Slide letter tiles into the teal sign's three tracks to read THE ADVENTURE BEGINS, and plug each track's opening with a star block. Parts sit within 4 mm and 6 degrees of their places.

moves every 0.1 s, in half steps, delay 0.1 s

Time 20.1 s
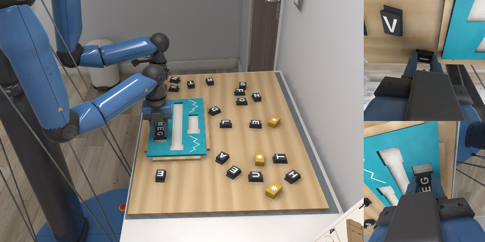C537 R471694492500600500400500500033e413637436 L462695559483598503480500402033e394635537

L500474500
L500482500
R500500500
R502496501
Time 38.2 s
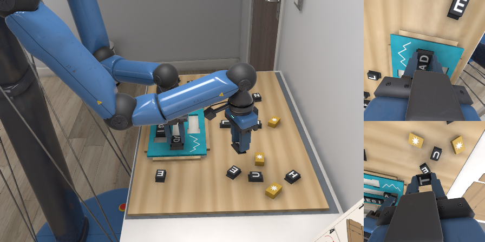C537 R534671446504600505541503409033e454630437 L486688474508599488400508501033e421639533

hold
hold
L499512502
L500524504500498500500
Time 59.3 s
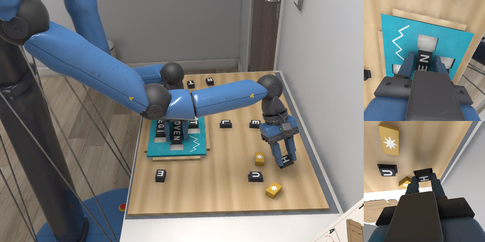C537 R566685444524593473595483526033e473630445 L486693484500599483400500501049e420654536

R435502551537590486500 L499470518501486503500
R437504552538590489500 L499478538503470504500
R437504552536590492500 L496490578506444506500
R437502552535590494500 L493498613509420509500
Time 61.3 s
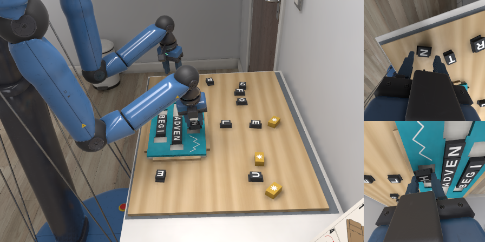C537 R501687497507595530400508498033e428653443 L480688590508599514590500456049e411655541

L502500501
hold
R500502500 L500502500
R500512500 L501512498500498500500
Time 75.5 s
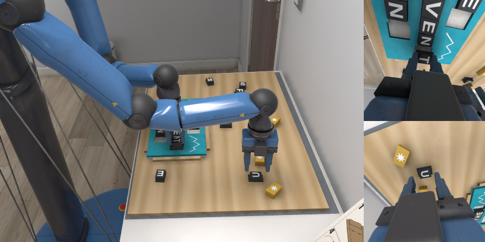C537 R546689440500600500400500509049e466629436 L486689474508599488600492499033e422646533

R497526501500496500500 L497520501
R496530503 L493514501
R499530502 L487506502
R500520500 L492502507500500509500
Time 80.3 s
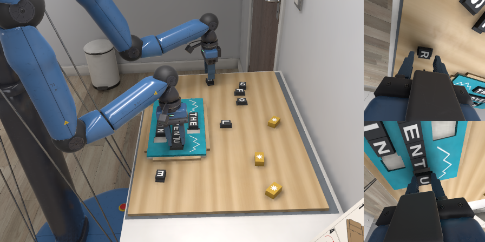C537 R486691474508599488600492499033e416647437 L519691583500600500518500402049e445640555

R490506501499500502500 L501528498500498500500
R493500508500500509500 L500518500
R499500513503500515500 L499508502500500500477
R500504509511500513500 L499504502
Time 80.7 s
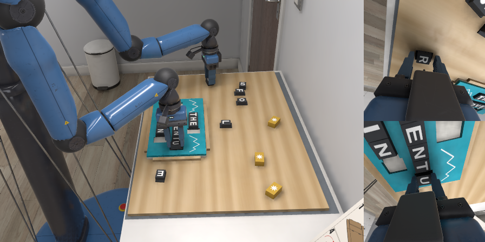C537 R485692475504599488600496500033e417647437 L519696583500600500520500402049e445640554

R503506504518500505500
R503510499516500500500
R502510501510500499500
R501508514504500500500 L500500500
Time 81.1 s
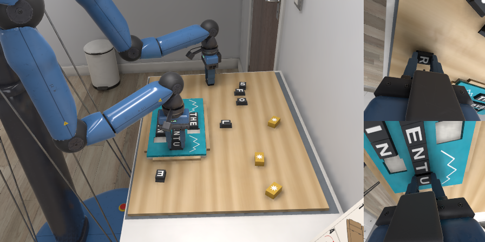C537 R485694475500600497600500500033e417647437 L519696583500600500520500402033e445640554

R500502530502500501500
R498502540502500501500 L500498500500500500491
R501502539502500501516 L500494500
R502500526502500501500 L500484500
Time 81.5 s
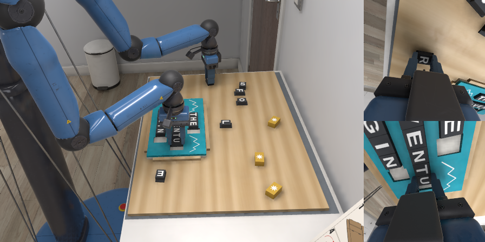C537 R485694482500600499600500499033e419647439 L519696583500600500520500402033e444640554

R500500512 L499472497
L495458484498494499500
L488454464498486499500
R498496499 L478466428498474499500
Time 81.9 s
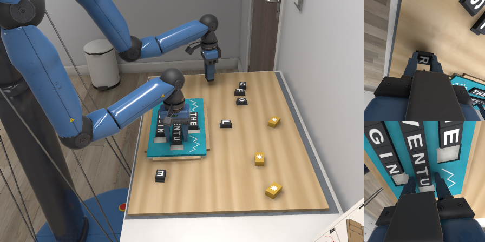C537 R485695484500600499600500499049e420647440 L519689581501600500524499403033e444641554

R498490499 L469484399496464500500
R500480500 L465494385496460500500
R501470498501498498500 L463498384494458499500
R497470489500488496500 L463500384494458499500
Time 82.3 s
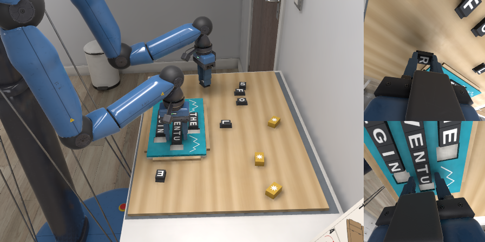C537 R485691484500600500600500500049e420647440 L512685559502600498548497413033e436644547

R491478475498474492500 L463500384493460501500
R488486452494450481500 L463500384493460501500
R483492431489428474500 L463500384493458501500
R477496421482420470500 L462500383493458501500
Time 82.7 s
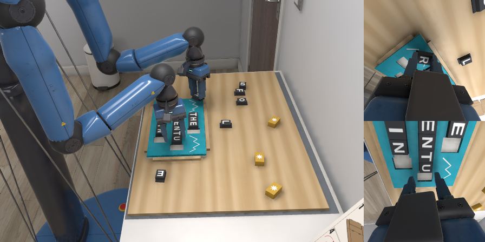C537 R483687476511599499595490528049e415647436 L504685534504600495573494432033e426646541

R478496419478418470500 L463500384493458501500
R479496422474420472500 L463500384493458501500
R481496423470422472500 L465500385493458501500
R480496425464424474500 L465502385492458502500
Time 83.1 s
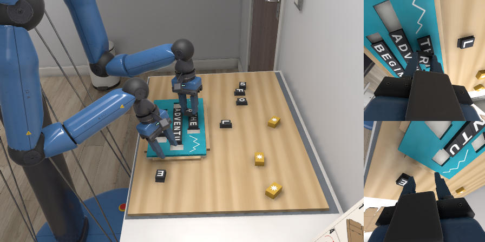C537 R479686459534594496558482579049e394645423 L496685508506600492591492458033e420647539

R481498430463432475500 L466502383492460502500
R485504448471450482500 L465504385492460502500
R491508467481470489500 L468508393492462502500
R497508485489486494500 L477516421495472502500
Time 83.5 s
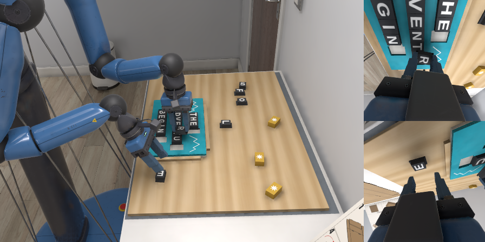C537 R475686446551586494516498599049e374637416 L489686483507599489599491488033e421647535

R500504496 L487520454495484502500
L494514478497492501500
hold
hold
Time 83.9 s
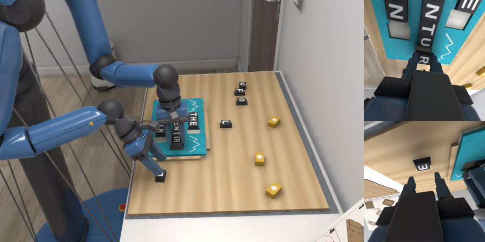C537 R475687445552585493512501599049e371636416 L486689475508599488600492500033e422646533

hold
R502514501500498500500 L499512497
R502528501501496498500 L498524499
R502532501 L493518501
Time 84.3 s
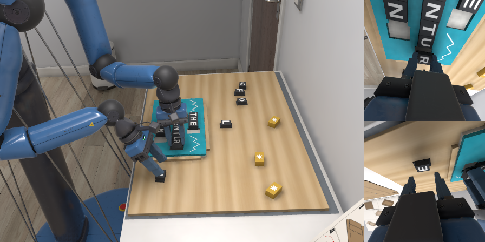C537 R475689445553585494511500599049e371636416 L486691474508599488600492499033e422646533

R500528500 L489506503499498502500
R500518500 L492502507500498509500
R500508500500500500477 L499502511501500514500
L501504510511500513500
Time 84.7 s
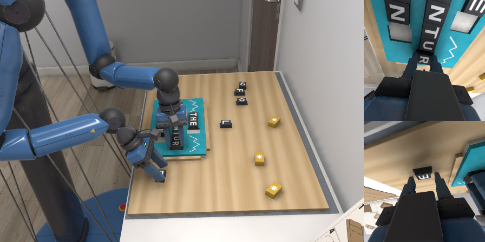C537 R475694445553585494510500599049e371636416 L485692475504599488600496500033e421646533

R497500501 L503506504518500505500
R497500501 L501510498515500501500
L501512498509500500500
L502506513504500500500
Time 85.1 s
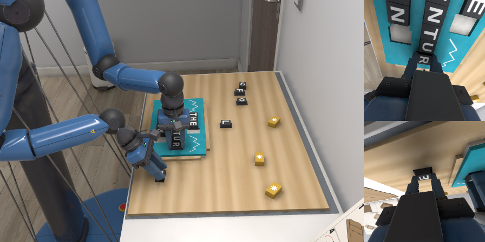C537 R475695445553585494510500599033e371636416 L485694475500600498600500500033e425645529

R502500501500500500491 L501504530
R502498501 L500502541
R500494500 L499502543503500499516
R500482500 L501502528
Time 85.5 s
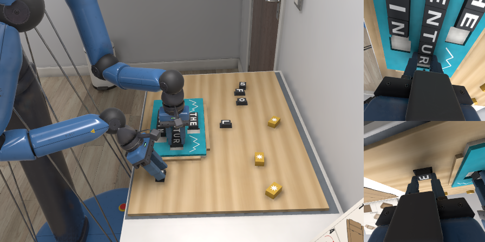C537 R475694445553585494510500599033e371636416 L485694482500600499600500500033e424646532

R500474500 L500502512
R500482500
R500494500502502501500
R501490503508510502500 L501494498
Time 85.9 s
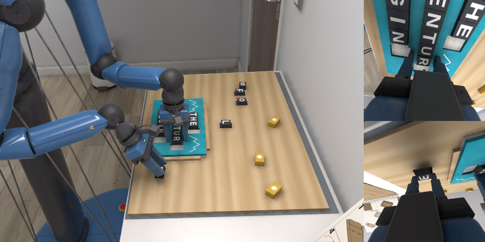C537 R475691445553585494511500599033e371636416 L485694484500600500600500500049e423646533

R502482508520524502500 L500490500
R506470515537548504500 L500480500
R507464520549570506500 L501472503500502500492
R506476522554580509500 L512472516500508500500
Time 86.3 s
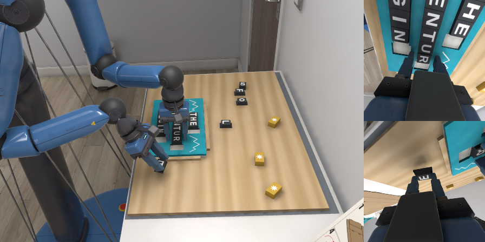C537 R476686447550587498537481591033e372637418 L485691484500600500600500500049e423646533

R508492523555582512500 L526480532500518500500
R508500523552582513500 L549490564500538500500
R508502523551584515500 L571496591500554500500
R509502525550584516500 L580500603502558501500
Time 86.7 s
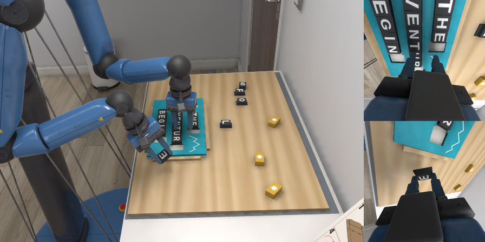C537 R477684452543590505582459539033e377640421 L493688495500600499598500479041e425646533

R507500524549584518500 L584500605503560499500
R508500523547586519500 L584500605501562498500
R508500523545586522500 L582500604501562498500
R506500522544586524500 L582500604501560498500
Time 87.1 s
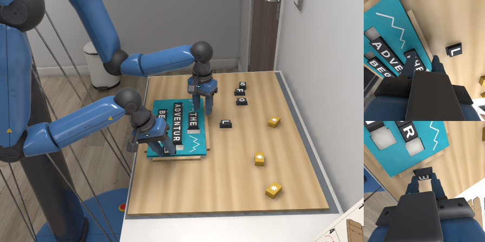C537 R479684457536592513589470466033e382642424 L511688518500600499578500438041e434644536

R506500522541586525500 L583498607501560498500
R508500523539586528500 L583498607501562498500
R508500523538586530500 L584500605503562499500
R508500523535588531500 L584500605503560499500
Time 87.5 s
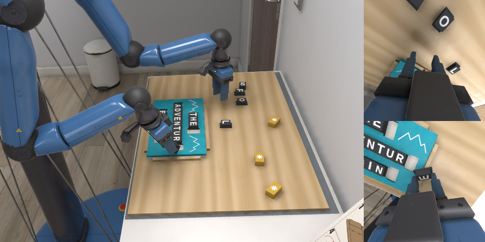C537 R481684462528594521550504414033e389644427 L529688541500600499542499409041e448640541

R508498523535588533500 L582498604501560498500
R505500523534586534500 L581498602501560498500
R505500523531586535500 L576500594501556498500
R508498523527588538500 L555502569501542498500
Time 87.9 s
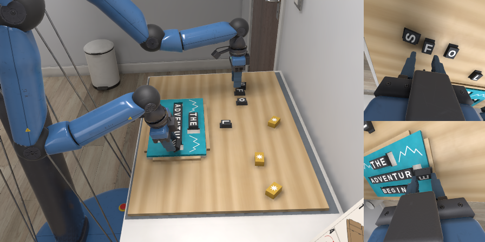C537 R482684467521594529483532407033e394646429 L547688563500600499498499400041e466629550

R508498523528588540500 L533506543501526498500
R506498522525586541500 L516504520501512498500
R506500522524586543500
R506508522522584544500
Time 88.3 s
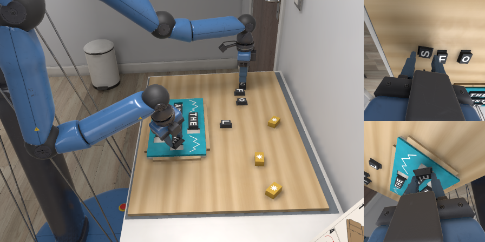C537 R484684472513593536421532447033e400647431 L553689572500600499481499402041e475620556

R506516519518578542500
R506514515513556530500
R504508509508534518500
R500504504504518509500
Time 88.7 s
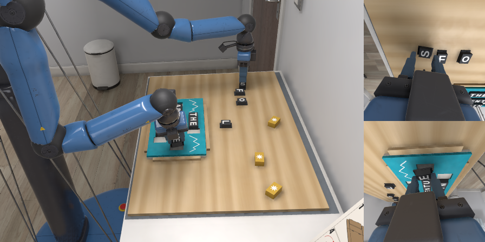C537 R486687476508591542401511495033e405647432 L553689572500600500481500402041e475620555

R499500502
L498500499
hold
R500502500 L500502500500500500497
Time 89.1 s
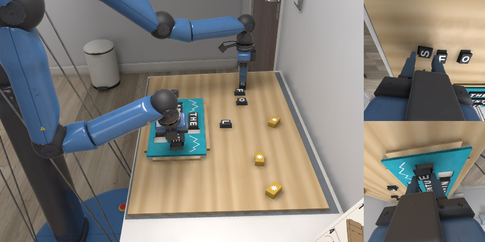C537 R486687476507590542400508500033e405647432 L553689572500600500481500402041e475620555

R499514502 L501514498500498500500
R497522501 L498524495
R493516501 L497516496502498501500
R487506502499500502500 L498504499
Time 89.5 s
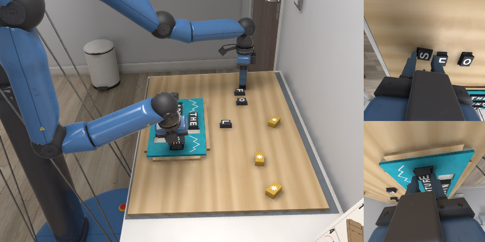C537 R485690477507590542400508500033e404647432 L553692571500600500482500402038e476620555

R493500508500500509500
R498502512502500517500 L500502500
R501504507510500515500 L500512500
R502504501518500505500 L500522500
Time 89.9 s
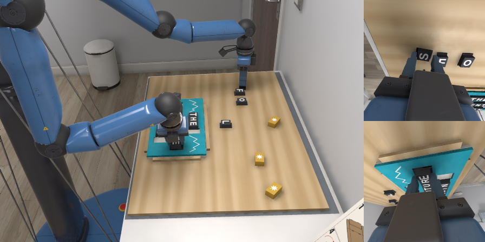C537 R485691478501590543400501501033e407647433 L553693571500600500483500402038e476619555

R501508498516500500500 L499518502
R500510500509500500500 L499508502498500499488
R499508511504500500500
R501502523 L500502500500500500500
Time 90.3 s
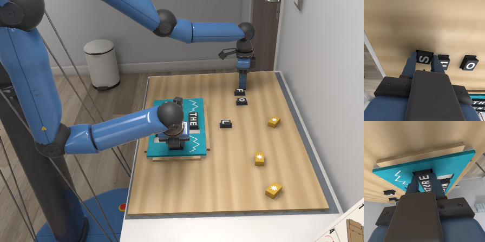C537 R485692478500586552400500501033e407647433 L553696571500600500483500402038e477618555

R499502531502500501500
R499502531
R499502522
R499502513500500500516
